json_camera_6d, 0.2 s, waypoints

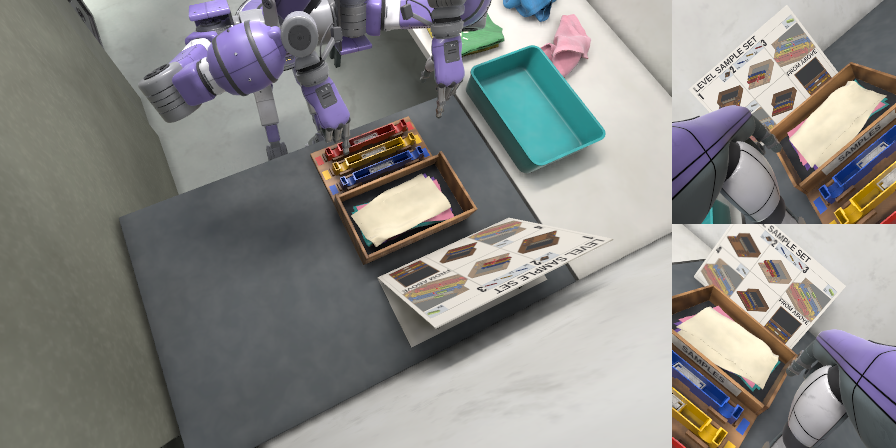R -5 -210 808, -4 32 95, 54 80 -25, 62, tips 15 -6 124, 15 99 126, 7 44 74, -10 40 66. L 231 -310 851, -4 31 95, -29 -91 29, 62, tips 15 6 125, 15 -99 125, 6 -43 74, -10 -40 66. Base. Camera 933, 4 -32 -95
{"right": {"position": [-0.005, -0.210, 0.808], "rotation": [0.843, -0.499, 0.201, 0.537, 0.805, -0.253], "gripper": 0.062, "thumb": [0.015, -0.006, 0.124], "index": [0.015, 0.099, 0.126], "middle": [0.007, 0.044, 0.074], "ring": [-0.010, 0.040, 0.066]}, "left": {"position": [0.231, -0.310, 0.851], "rotation": [-0.957, 0.261, -0.123, -0.286, -0.913, 0.292], "gripper": 0.062, "thumb": [0.015, 0.006, 0.125], "index": [0.015, -0.099, 0.125], "middle": [0.006, -0.043, 0.074], "ring": [-0.010, -0.040, 0.066]}, "base": [0.000, 0.000, 0.000]}

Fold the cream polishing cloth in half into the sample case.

{"done": true}
